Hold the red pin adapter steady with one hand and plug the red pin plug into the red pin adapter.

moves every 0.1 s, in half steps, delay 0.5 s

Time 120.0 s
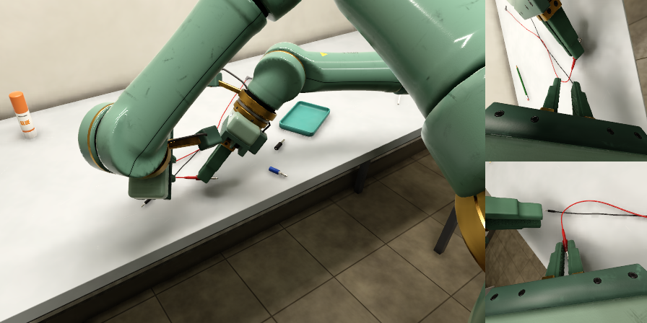C537 R484608381442578475502532595008e589564400 L468597378507576564499565424020e520511359

R502520506524486502500 L450468507486500501500
R501520504517490502500 L468480504491498502500
R501516502 L487490502
R502508499
R502502499
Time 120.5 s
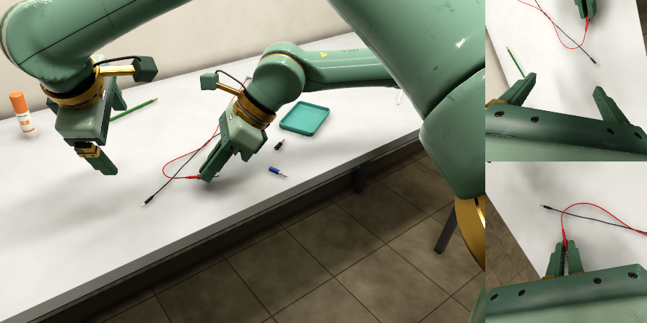C537 R485609383444581486489510599008e588562401 L451584379507589546499546411110e516510357

hold
hold
R502502499500500500516
hold
L500498500
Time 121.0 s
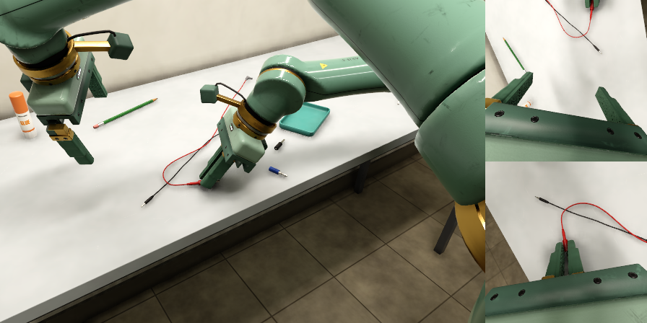C537 R485613384443582491484500599008e588562400 L445580380506591540499540409110e511511355

hold
R502496496
R502484496
R506462501 L502498499
R515444504
R523434508500500500540
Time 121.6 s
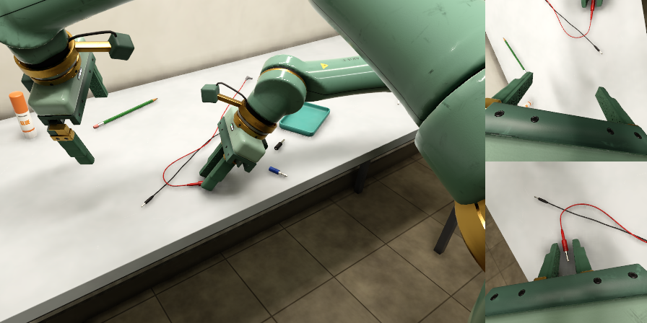C537 R485613385443582491484500599023e588562400 L445581380506591540499541409110e511511355

R532432509500500500540
R536434511500500500540
R538438511499500498540
R534450509499500498540
R525466506500500500517
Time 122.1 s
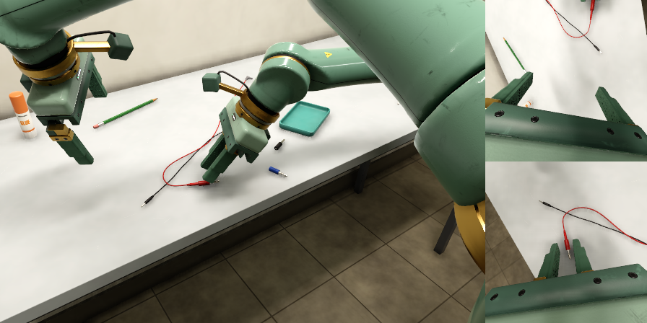C537 R486607384443582491484500599024e589559404 L445580380506591540499541409110e511511355

R515480504
hold
hold
hold
hold
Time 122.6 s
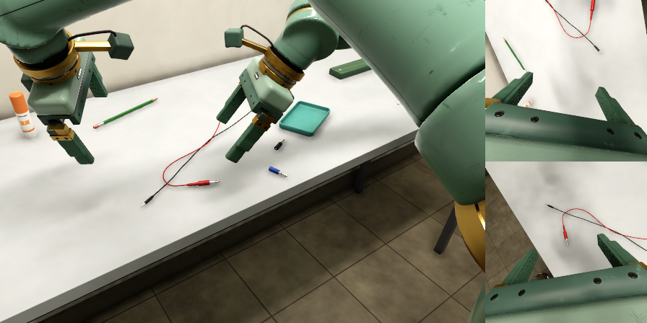C537 R495591387443582491484500599104e596551413 L445580380506591540499541409110e511511355

hold
hold
hold
hold
hold
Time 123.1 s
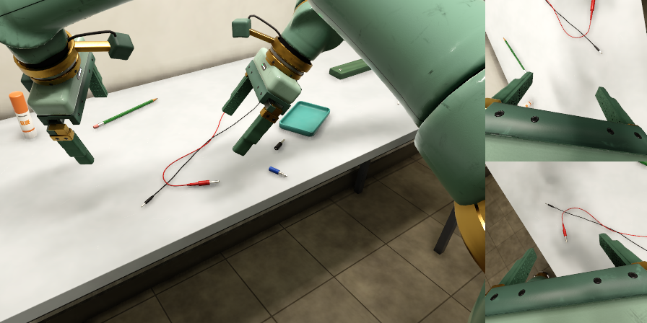C537 R497589388443582491484500599110e597550415 L445581380506591540499541409110e511511355

hold
hold
hold
hold
hold
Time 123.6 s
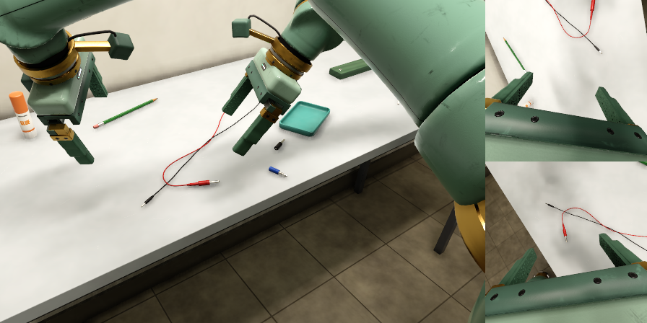C537 R497589388443582491484500599110e597550415 L445580380506591540499541409110e511511355

done
